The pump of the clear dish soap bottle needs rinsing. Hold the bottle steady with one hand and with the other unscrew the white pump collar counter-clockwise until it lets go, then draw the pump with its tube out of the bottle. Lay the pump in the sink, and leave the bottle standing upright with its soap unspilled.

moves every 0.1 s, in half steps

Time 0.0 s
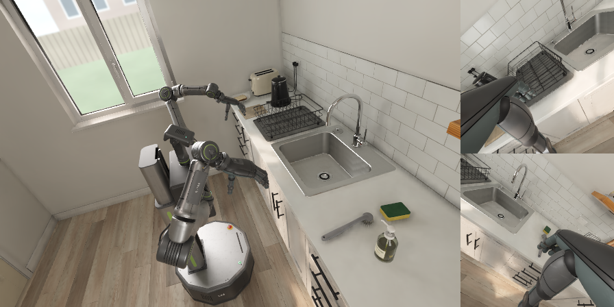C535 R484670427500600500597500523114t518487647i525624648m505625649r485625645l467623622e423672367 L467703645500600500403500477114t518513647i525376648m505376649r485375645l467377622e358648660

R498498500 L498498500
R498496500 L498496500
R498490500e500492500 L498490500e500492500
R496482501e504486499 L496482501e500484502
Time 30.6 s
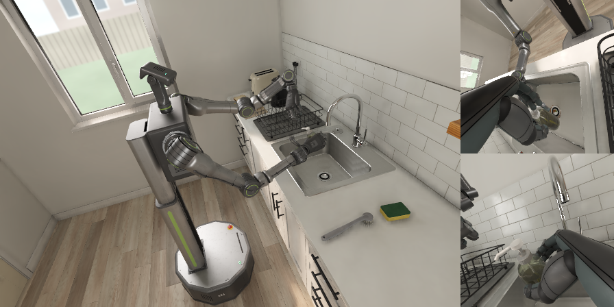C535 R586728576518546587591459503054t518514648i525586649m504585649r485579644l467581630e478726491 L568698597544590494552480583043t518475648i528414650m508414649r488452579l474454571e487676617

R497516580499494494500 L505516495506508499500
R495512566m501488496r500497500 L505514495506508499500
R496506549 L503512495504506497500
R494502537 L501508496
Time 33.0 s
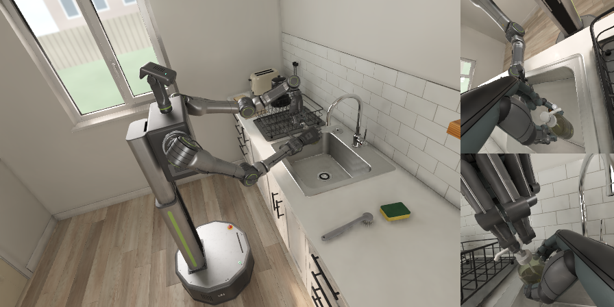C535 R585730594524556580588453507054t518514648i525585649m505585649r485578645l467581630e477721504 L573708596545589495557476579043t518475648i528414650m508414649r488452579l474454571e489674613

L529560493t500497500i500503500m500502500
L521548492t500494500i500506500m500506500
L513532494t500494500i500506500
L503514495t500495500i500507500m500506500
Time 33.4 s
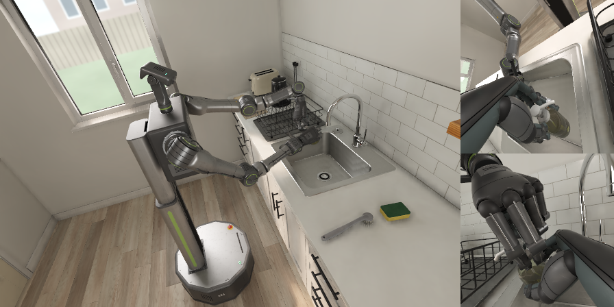C535 R585731594524556579588453506054t518514648i525585649m505585649r485578645l467581630e477721504 L578718595545589495557476579033t518470648i528419650m507419649r488452579l474454571e491670610

Lt500495500i500507500m500506500
Lt500495500i500507500m500506500
Lt500500499i500502500m500506500
Lt500501499i500501499m500506499
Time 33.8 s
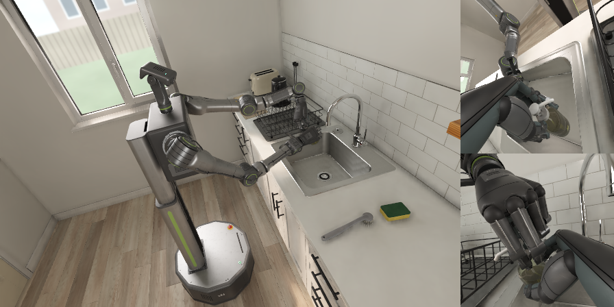C535 R585731594524556579588453506054t518514648i525585649m505585649r485578645l467581630e477721504 L579718595545589495557476579025t518467649i528424650m507425650r488452579l474454571e491670609

Lm500506500
Lm500505500
Lm500505500
Lm500506500
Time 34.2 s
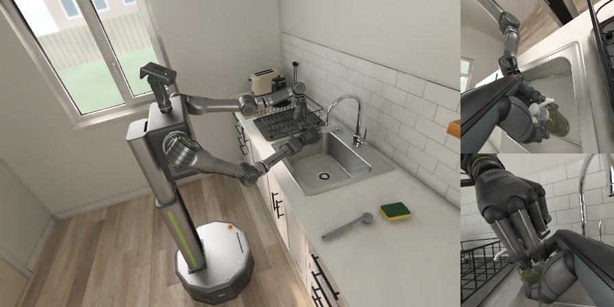C535 R585730594524556579588453506054t518514648i525585649m505585649r485578645l467581630e477721504 L579719595545589495557476579023t518469648i528424649m507432650r488452579l474454571e491670609

Lm500506500
Lm500502499
Lm500500499
Lt500499500m500499500
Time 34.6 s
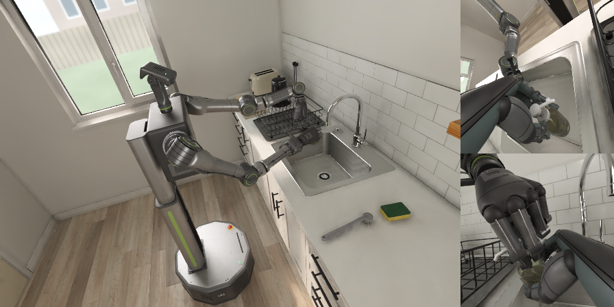C535 R585731594524556579588453506054t518514648i525585649m505585649r485578645l467581630e477721504 L579718595545589495557476579022t518469648i528424649m508434650r488452579l474454571e491670609

Lt500501500i500499500m500498500
Li500498500m500498500
Lt500502500i500498500m500498500
Lt500502500i500498500m500498500
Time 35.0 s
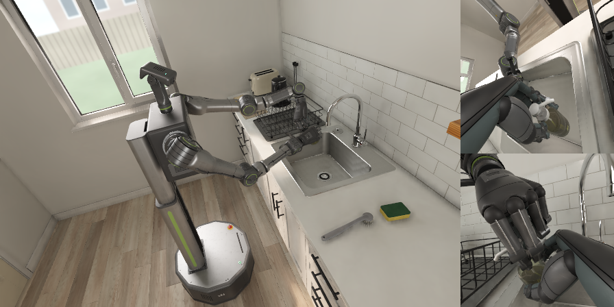C535 R585731594525556579588453506054t518514648i525585649m505585649r485578645l467581630e477721504 L579718595545589495557476579025t518470648i528422649m508432650r488452579l474454571e491670609

Lt500505500i500495500m500494500
Lt500508500i500492500m500487499
Lm500486499
Rt503535493i500481496 Lm500487500
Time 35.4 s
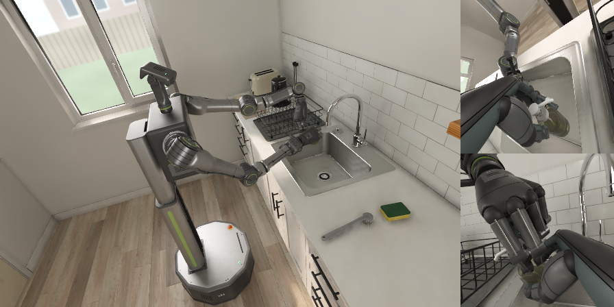C535 R585730594524556579588453506054t518514648i525585649m505585649r485578645l467581630e477721504 L579719595545589495557476579041t518477648i528415649m508420649r488452579l474454571e491670609

Lt500501500m500493500
Lt500499500
L492498499t500497500
L490498502
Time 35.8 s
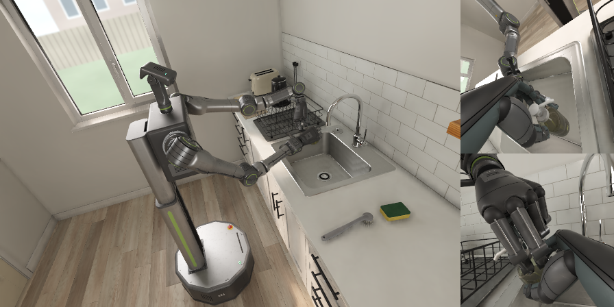C535 R585730594524556579588453506054t519514648i525585650m505585649r485578645l467581630e477721504 L579719595545589495557476579046t518477648i528414649m508414649r488452579l474454571e491670609

L488500502t500496500i500504500m500504500
Lt500495500i500505500m500505500
Li500505500m500505500
Lt500496500i500505500m500505500
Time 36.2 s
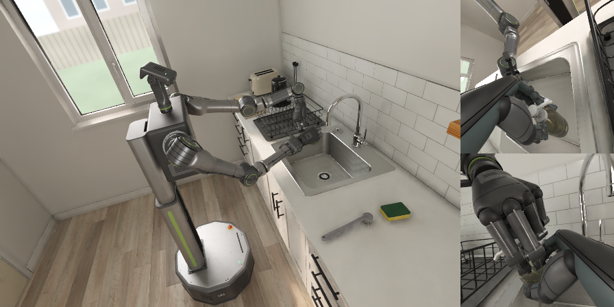C535 R585731594524556579588453506054t519514648i525585650m505585649r485578645l467581630e477721504 L578719596545589495557476579035t518472648i528418649m508418649r488452579l474454571e490671610

Lt500497500i500505500m500505500
Lt500497500i500505500m500505500
Lt500496500i500505500m500505500
Lt500501500i500505500m500505500
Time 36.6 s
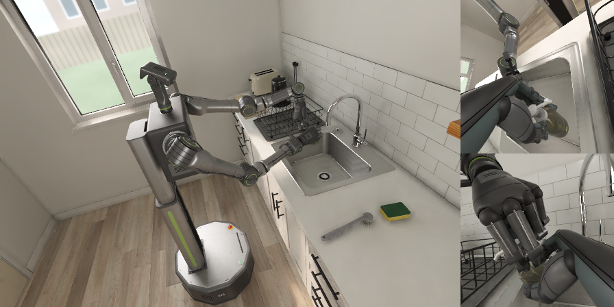C535 R585731594524556579588453506054t518514648i525585650m505585649r485578645l467581630e477721504 L578719596545589495557476579027t518469648i528424649m508424649r488452579l474454571e490671610

Li500503500m500505500
Li500500499m500505500
Lm500505500
Lm500505500
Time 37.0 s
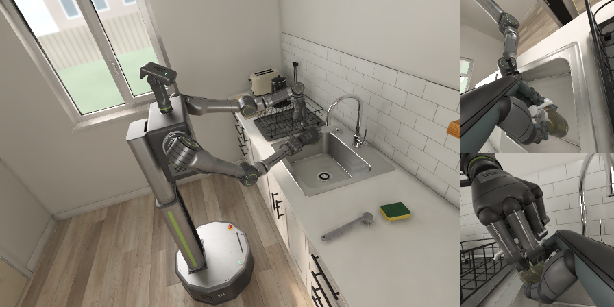C535 R585731594524556579588453506054t519514648i525585650m505585649r485578645l467581630e477721504 L578719596545589495557476579026t518471648i529425649m508430649r488452579l474454571e490671610

Lt501488498i499506499m500504498r500500498l501500498
Lt501479495i498510498m499507496r500500496l501500497
Lt502475493i498512497m499510494
Lt502478494r500500496l501499497
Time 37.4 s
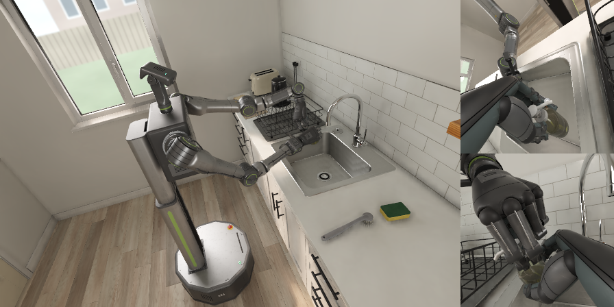C535 R585731594524556579588453506054t519514648i525585650m505585649r485578645l467581630e477721504 L578719596545589495557476579021t518468648i528427649m507431649r488452576l475454569e490671610

Lt502478494i498513496m500510495r500500497l501499497
Lr500500497l501499497
Lm499509496r500500497l500500497
Rt501535493i499481495m500487496 Lr500499497l500500497
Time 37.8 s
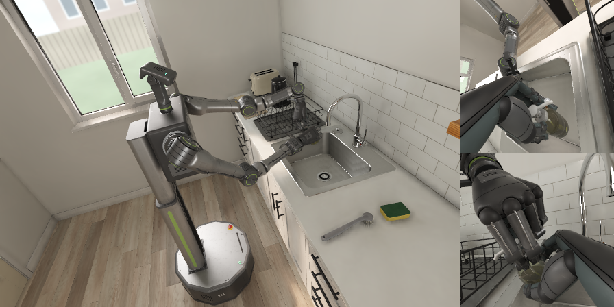C535 R585731594525556579588453506054t519514648i525585650m505585649r485578645l467581630e477721504 L578719596545589495557476579021t518468648i529427649m508432648r489452573l475452565e490671610

Lm499509496r500499497
Lr499499497l500499497
Lr499499497
hold
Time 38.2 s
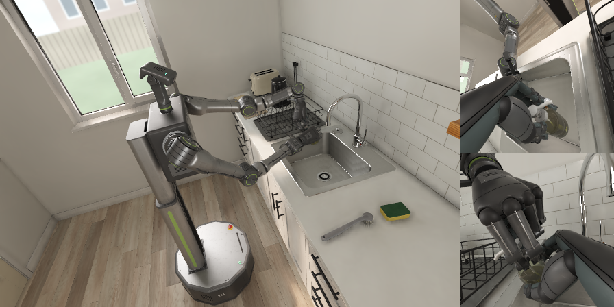C535 R585730594525556579588453506054t518514648i525585649m505585649r485578645l467581630e477721504 L578719596545589495557476579020t517468648i529427649m507432648r488451568l475452561e490671610

Lr500498498l500499499
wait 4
L493496497
hold
hold
hold
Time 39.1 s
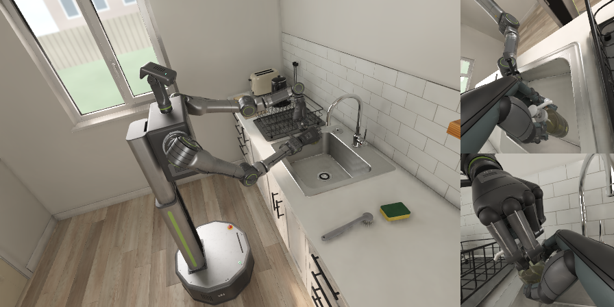C535 R585730594525556579588452506054t518514648i525585649m505585649r485578645l467581630e477721504 L578719596545589495557476579021t517468648i529427649m507432648r488449567l474451560e490671610

L494496499490480502500
L494496499480460501500
L494496499472444503500
L494496499470442503500t505474492i497514495m500510496
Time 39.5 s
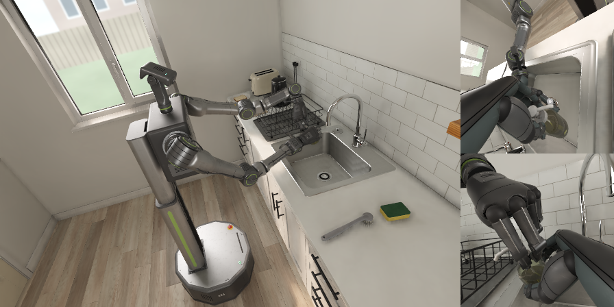C535 R585730594524556579588453507054t518514648i525585649m505585649r485578645l467581630e477721504 L578719596545589496538485591020t513467647i528428649m507431649r488449567l474451560e487678613

L496496499470440503500t507471491i497515495m500512495
L496496499470440501500t510469489i497516494m499514493
L496496499470440501500t512469490
L496496501472446501500t515469490m499515493
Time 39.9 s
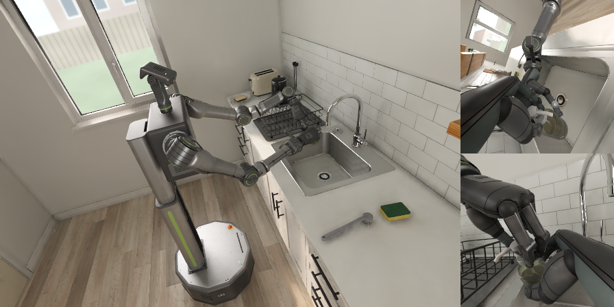C535 R585730594524556579588453507054t517514648i525585649m505585650r485579645l467581630e477721504 L577719596545589495505503600017t508465646i529430649m507431649r488449567l474451560e480690618

L498496500480462501500t517470490
Lt519470490m500515493
hold
hold
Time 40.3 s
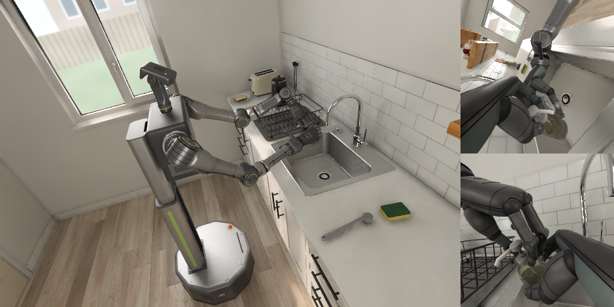C535 R585730594524556579588453507054t516513648i525584649m505585650r485579645l467581630e477721504 L578719596545589495493509599018t512466647i529429649m508431649r488449567l474451560e477695620

Lt518470489i496517493
L494496499498494500500
Rt505537493i499483496 L494496499490478502500t509469489m499511495
L494496499482462501500
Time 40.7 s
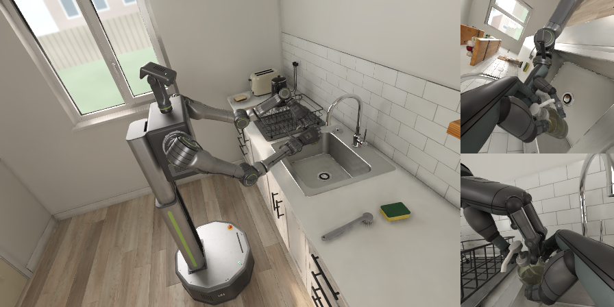C535 R584730594524556579588452507054t516512648i525583649m505584649r485578645l467581630e477721504 L578719596545589495486512598019t523467648i529426649m508434648r488449567l474451560e476696620

L494498499482466501500t503469489i496521492m499509496
hold
hold
Rt506537493i499484496m500489496 L495498497500498500500
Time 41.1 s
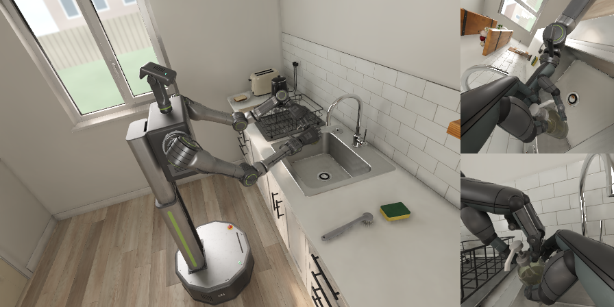C535 R584731594524556579588452507054t516512648i525583649m505584649r485578645l467581630e477721504 L578719596545589494475519595019t521467648i528426649m507434649r488449567l474451560e472701621

hold
Lt503470489
L493496497498494500500
L493498497486468502500
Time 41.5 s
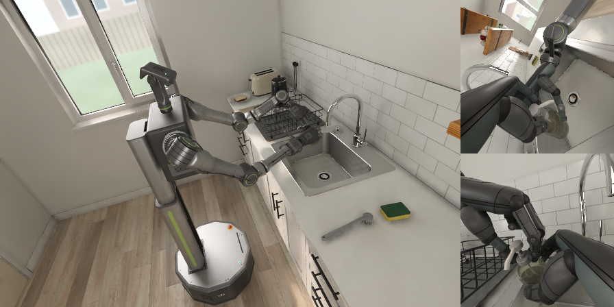C535 R584731594524556579588452507054t517512648i525583649m505584649r485577645l467581630e477721504 L578719596545589495473519594019t520467648i528426649m507433649r488449567l474451560e472702621

L495498497470440505500
L495500497458418505500
Rt506537493r501499500 L493498497456412505500
L493498497456412503500
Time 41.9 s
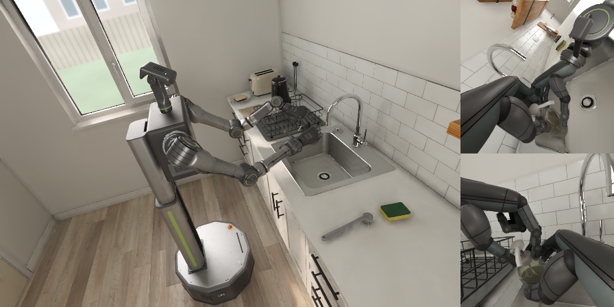C535 R584731594524556579588452507054t517512648i525583649m505584649r486577645l467581630e477721504 L578719596544590495435536566019t519466648i528426649m507433649r488449567l474451560e464713618

L495498495456412503500
L495498495456412503500
L495498495456412505500
Rr499500500 L495498495458412505500t503470490
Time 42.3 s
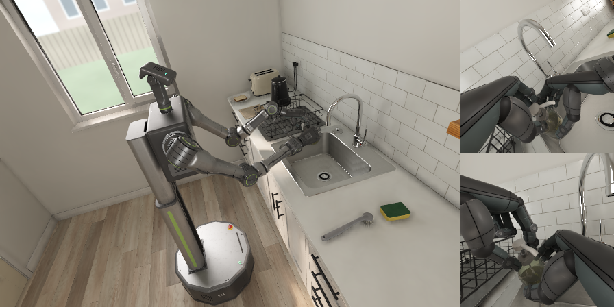C535 R585731594524556579588452507054t518512648i525584649m505584649r486577645l467581630e477721504 L577719596545589494412545515019t519466648i528426649m507433649r488449567l474451560e457722607

L495498495458412505500
Rr499499499 L495498495458410505500
L497498494456408505500
L497498494454406505500
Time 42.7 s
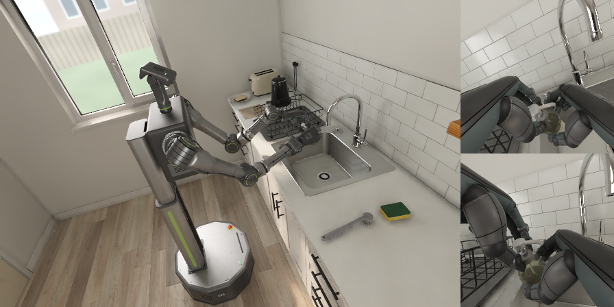C535 R585731593524556579588453507054t519512648i525584649m505584649r485577644l467581630e477721504 L577719596545589494418539458019t517466648i528427649m507433649r488449567l474451560e456725592

Rr500498500 L497498494454404505500
L497498494452402506500
L497498494453400508500
Rt503537493r500501500 L497496494451398508500
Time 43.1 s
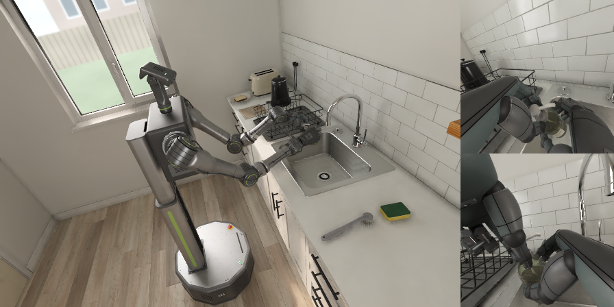C535 R585731593524556579588453507054t520513648i524585649m505584649r485576644l467581630e477721504 L577719596545589494456517412019t517467648i528427649m507432649r488449567l474451560e463719581

L497496492451398508500
L497496494453402508500
Rt502536493r501498500 L497496494457408507500t505476493i498516494m500508496
L497494496468436505500t502491498i499506498m500503499
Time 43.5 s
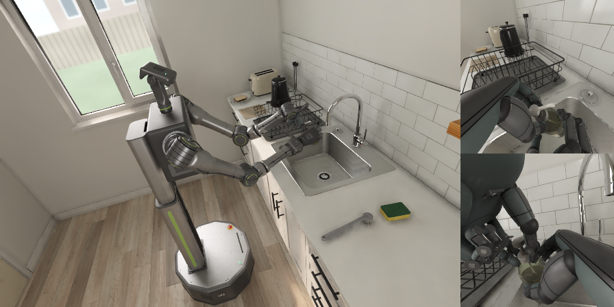C535 R585731593524556579588453506054t520514648i524585649m505585649r485577644l467581630e477721504 L577719596546589496511490401019t517467648i529427649m507432649r488449567l474451560e475705579

L497494496482464503500t500501500i499500500m500499500
Rt501535493i500481495r500499500 L495492497i499499500
L493486497i500499500
L484468499t501500500i500499500m500500499
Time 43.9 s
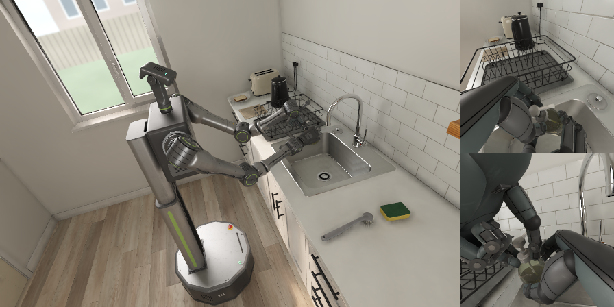C535 R585731594524556579588453506054t520513648i525585649m505584649r485577645l467581630e477721504 L577718596545589496520485403023t516469648i528425650m507430649r488449567l474451560e478700580

L472444501t500502500i500498500m500498500
L462428504t501506499i499495499m500493499r500501502l500501502
L460426505502504500500t501507500i500491500m500485500r500504504l501503503
L470446503512526500500t501507500i500491500m500486500r500502507l501502506
